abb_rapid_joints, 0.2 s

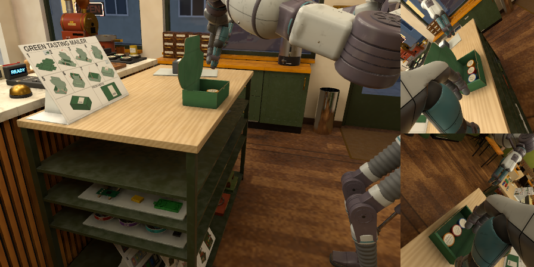R joints 100 39 -54 90 99 -90 -60, 762 -137 1109, 21 -3 -98, -26 96 -8, 65, tips 21 15 153, 30 100 155, 6 101 155. L joints 94 64 -54 105 100 -75 -39, 694 293 1084, 13 6 -99, -27 96 2, 64, tips 21 -15 153, 30 -100 154, 5 -100 154. Torso joints 447. Base. Camera 446 1262 1240, 27 -88 -39, -96 -29 1
T_ROB_R: MoveAbsJ [100.3,38.9,-53.9,89.7,99.3,-89.9,-60.1], vmax, fine, tool0;
T_ROB_R: g_MoveTo 64.8;
T_ROB_R: Set_thumb [21.3,15.3,153.3];
T_ROB_R: Set_index [29.5,100.3,154.9];
T_ROB_R: Set_middle [5.6,100.7,154.8];
T_ROB_L: MoveAbsJ [94.0,63.5,-53.8,105.4,99.7,-74.6,-39.0], vmax, fine, tool0;
T_ROB_L: g_MoveTo 64.5;
T_ROB_L: Set_thumb [21.4,-15.4,153.2];
T_ROB_L: Set_index [30.2,-100.3,154.3];
T_ROB_L: Set_middle [5.4,-100.2,154.1];
Set_torso [447.3];
Set_base [0.0,0.0,0.0];

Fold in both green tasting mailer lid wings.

T_ROB_R: MoveAbsJ [103.1,33.9,-54.9,80.7,98.6,-94.2,-72.0], vmax, fine, tool0;
T_ROB_R: g_MoveTo 65.2;
T_ROB_R: Set_thumb [21.4,15.0,153.3];
T_ROB_R: Set_index [29.5,100.5,155.0];
T_ROB_R: Set_middle [5.7,100.8,154.8];
T_ROB_L: MoveAbsJ [96.2,57.1,-54.2,100.8,100.1,-78.8,-46.5], vmax, fine, tool0;
T_ROB_L: g_MoveTo 64.2;
T_ROB_L: Set_thumb [21.5,-15.2,153.2];
